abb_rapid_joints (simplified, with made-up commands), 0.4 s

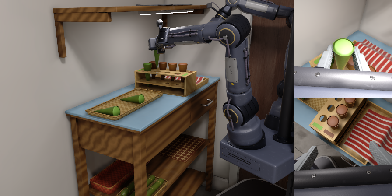R joints -62 15 -26 73 6 73 -26, 413 42 251, 29 51 -81, 87 -49 0, 110. L joints -2 -5 -12 99 47 36 -76, 528 265 221, 84 -43 -32, -46 -89 0, 40. Torso joints 264. Base. Camera -595 1133 412, 78 -55 -30, -59 -81 -2
T_ROB_R: MoveAbsJ [-61.9,14.5,-25.9,73.2,5.8,73.0,-26.5], v10, fine, tool0;
T_ROB_R: g_MoveTo 110.0;
T_ROB_L: MoveAbsJ [-1.8,-4.8,-11.9,98.6,47.0,36.0,-76.2], v10, fine, tool0;
T_ROB_L: g_MoveTo 39.6;
Set_torso [264.4];
Set_base [0.0,0.0,0.0];

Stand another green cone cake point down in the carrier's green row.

T_ROB_L: MoveAbsJ [-1.8,-4.8,-12.7,100.2,49.4,35.6,-79.2], v20, fine, tool0;
T_ROB_L: g_MoveTo 38.7;
Set_base [0.0,-0.1,0.0];
